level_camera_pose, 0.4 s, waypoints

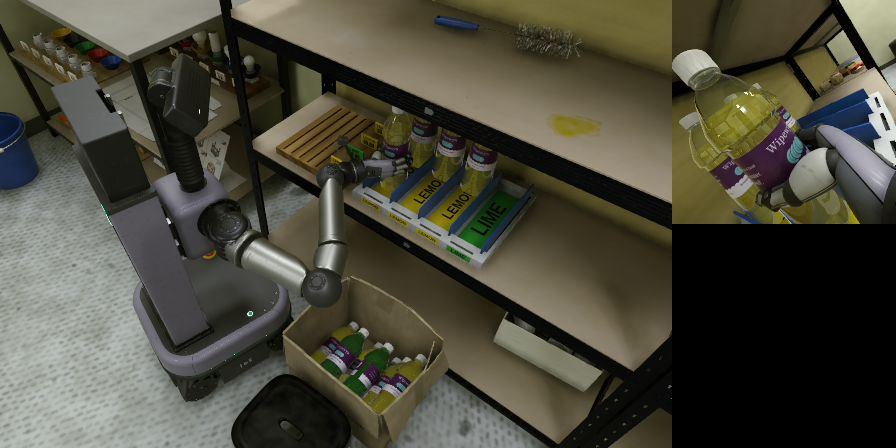R 159 797 993, 53 2 85, 85 1 -53, 57, tips 9 5 105, 17 75 106, 3 76 105, -11 77 102. Base. Camera 1521, 0 74 67, 100 0 0
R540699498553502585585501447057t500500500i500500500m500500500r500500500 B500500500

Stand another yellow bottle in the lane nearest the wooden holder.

R548697507558504582582500442042t506527497i500486500m500494500r501493500
